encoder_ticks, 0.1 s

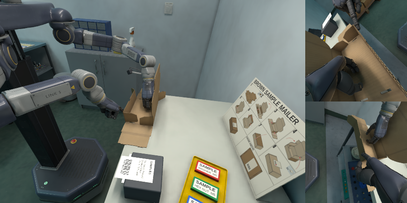R joints 57 79 -97 114 72 -66 13, 399 -151 851, -16 -17 -97, 68 70 -23, 0, tips 31 83 87, 27 143 97, 5 40 64, -10 38 59, -21 38 54. L joints 21 77 -89 63 92 -64 -54, 571 55 822, 15 23 -96, -2 97 23, 35, tips 15 -21 125, 23 -69 123, 6 -73 125, -10 -40 66, -22 -39 60. Torso joints 517. Base. Camera 625 -649 1319, -3 83 -56, 99 8 6
2698,2944,949,3341,2868,1300,2191,0,31,83,87,27,143,97,5,40,64,-10,38,59,-21,38,54,2284,2928,1032,2760,3092,1325,1432,35,15,-21,125,23,-69,123,6,-73,125,-10,-40,66,-22,-39,60,517,0,0,2048

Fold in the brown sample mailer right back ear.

2706,2941,963,3311,2890,1305,2147,0,32,83,88,26,143,98,5,40,64,-10,38,59,-21,38,54,2271,2914,1012,2741,3076,1333,1431,55,15,-21,124,25,-102,124,7,-79,128,-10,-40,66,-21,-39,60,515,0,0,2048
